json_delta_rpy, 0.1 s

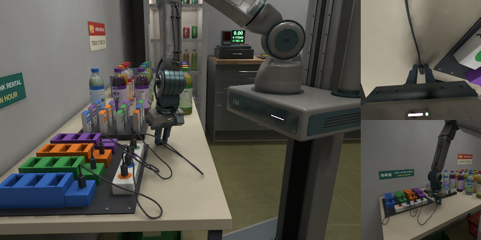R 428 -118 17, 5 -34 -94, 99 14 0, 18. Base. Camera 706 686 357, -38 -87 -30, -92 40 0

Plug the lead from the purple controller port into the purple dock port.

{"arm": {"position": {"x": -0.1, "y": -0.8, "z": -0.1}, "rotation": {"roll": -3.6, "pitch": -0.6, "yaw": 0.0}}}
